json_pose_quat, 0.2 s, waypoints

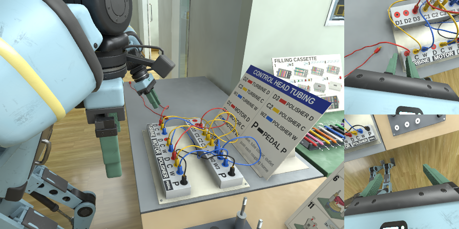R 299 -382 310, 0 0 -100, 0 -100 0, 110. L 450 151 126, 42 -18 -89, -42 -91 -2, 23. Base. Camera 326 -694 525, 20 86 -47, 98 -22 1
{"right": {"position": [0.299, -0.382, 0.310], "rotation": [0.001, -1.000, 0.000, 0.000], "gripper": 0.110}, "left": {"position": [0.450, 0.151, 0.126], "rotation": [0.043, 0.948, -0.211, 0.233], "gripper": 0.023}, "base": [0.000, 0.000, 0.000]}

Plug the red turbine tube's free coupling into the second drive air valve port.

{"right": {"position": [0.299, -0.381, 0.311], "rotation": [0.001, -1.000, 0.000, -0.001]}, "left": {"position": [0.456, 0.194, 0.145], "rotation": [0.038, 0.952, -0.264, 0.149]}}
